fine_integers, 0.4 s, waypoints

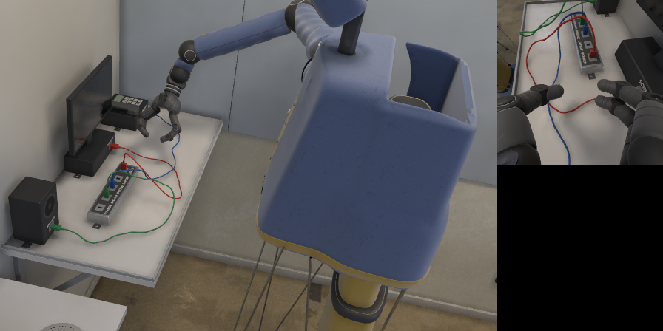R 680 -468 116, 9 70 -71, 99 -14 -2, 53, tips 0 -39 163, 15 37 164, -15 37 164. Base. Camera 25 1228 1289, 14 -81 -57, -96 -25 13
68015,-46799,11637,-19013,-16304,-7709,5334,0,-3861,16267,1517,3712,16391,-1517,3735,16409,0,0,0

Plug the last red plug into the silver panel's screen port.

61303,-49147,16923,-21398,-18325,-5940,5334,0,-3870,16264,1517,3764,16366,-1517,3709,16403,12,2,-1
